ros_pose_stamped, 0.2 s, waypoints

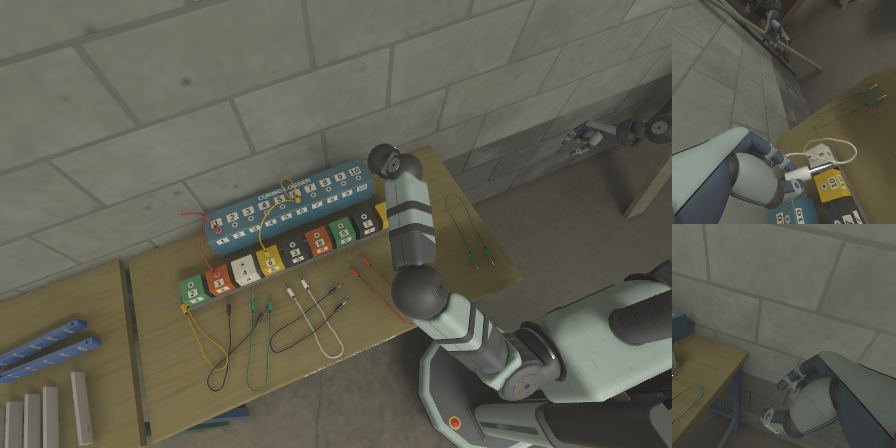R 505 -306 1074, 7 57 -82, 99 -14 -1, 15, tips 13 20 104, 12 59 106, 6 36 62, -8 34 55. L 533 219 1144, 0 10 -99, -39 92 9, 4, tips 12 -26 105, 14 -47 106, 5 -37 54, -8 -36 48. Base. Camera 113 516 1915, 45 -12 -89, -36 -93 -6
right_pose: {position: {x: 0.5052, y: -0.3057, z: 1.0743}, orientation: {x: -0.719, y: -0.626, z: -0.226, w: 0.202}}
right_gripper: {position: 0.0153}
right_thumb: {thumb_x: 0.0125, thumb_y: 0.0198, thumb_z: 0.1044}
right_index: {index_x: 0.0125, index_y: 0.0593, index_z: 0.1055}
right_middle: {middle_x: 0.0056, middle_y: 0.0361, middle_z: 0.0618}
right_ring: {ring_x: -0.0084, ring_y: 0.0339, ring_z: 0.0553}
left_pose: {position: {x: 0.5333, y: 0.2192, z: 1.1436}, orientation: {x: -0.198, y: 0.979, z: 0.049, w: 0.012}}
left_gripper: {position: 0.0038}
left_thumb: {thumb_x: 0.0121, thumb_y: -0.0259, thumb_z: 0.1047}
left_index: {index_x: 0.0139, index_y: -0.0474, index_z: 0.1059}
left_middle: {middle_x: 0.0052, middle_y: -0.0374, middle_z: 0.0535}
left_ring: {ring_x: -0.0082, ring_y: -0.0356, ring_z: 0.0478}
base: {forward: 0.0000, left: 0.0000, turn_left: 0.000}

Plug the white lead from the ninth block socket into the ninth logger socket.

right_pose: {position: {x: 0.5055, y: -0.3059, z: 1.0741}, orientation: {x: -0.719, y: -0.626, z: -0.226, w: 0.201}}
right_gripper: {position: 0.0151}
right_thumb: {thumb_x: 0.0125, thumb_y: 0.0192, thumb_z: 0.1048}
right_index: {index_x: 0.0124, index_y: 0.0590, index_z: 0.1055}
right_middle: {middle_x: 0.0056, middle_y: 0.0362, middle_z: 0.0620}
right_ring: {ring_x: -0.0084, ring_y: 0.0342, ring_z: 0.0551}
left_pose: {position: {x: 0.5562, y: 0.2269, z: 1.1913}, orientation: {x: -0.213, y: 0.972, z: 0.065, w: 0.071}}
left_gripper: {position: 0.0000}
left_thumb: {thumb_x: 0.0136, thumb_y: -0.0346, thumb_z: 0.1025}
left_index: {index_x: 0.0150, index_y: -0.0386, index_z: 0.1029}
left_middle: {middle_x: 0.0052, middle_y: -0.0375, middle_z: 0.0534}
